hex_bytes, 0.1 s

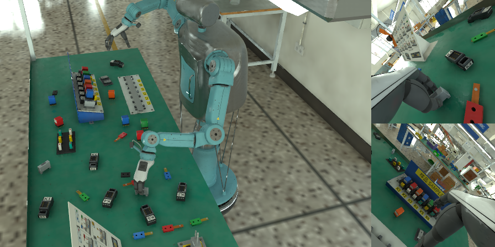R -354 917 1976, 0 100 0, -94 0 -35, 96, tips 15 -12 123, 21 106 124, 4 106 125. L -155 1169 1119, 0 100 0, 21 0 98, 13, tips 15 -31 125, 21 -60 126, 4 -60 126. Base. Camera 1993, 2 59 81, 100 -3 0

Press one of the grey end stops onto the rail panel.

800800800800800800000800800800800800800800800800800800800800800800FFF80E7B37D78008397E380081C7F2800800800
